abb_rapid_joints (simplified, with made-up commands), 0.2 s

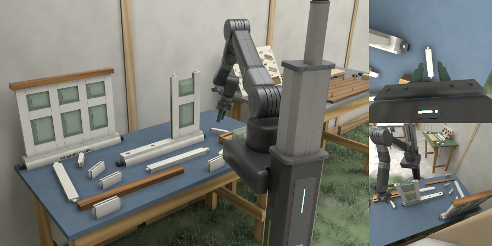R joints 6 68 65 18 39 -62, 687 -87 95, 19 18 -97, 68 -74 -1, 35. Torso joints 519. Base. Camera -1065 682 821, 89 -28 -37, -30 -95 0
MoveAbsJ [6.3,67.5,65.5,18.5,38.5,-62.5], v10, fine, tool0;
g_MoveTo 35.2;
Set_torso [518.9];
Set_base [0.0,0.0,0.0];

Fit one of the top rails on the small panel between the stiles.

MoveAbsJ [6.4,69.0,65.1,18.9,37.4,-63.7], v80, fine, tool0;
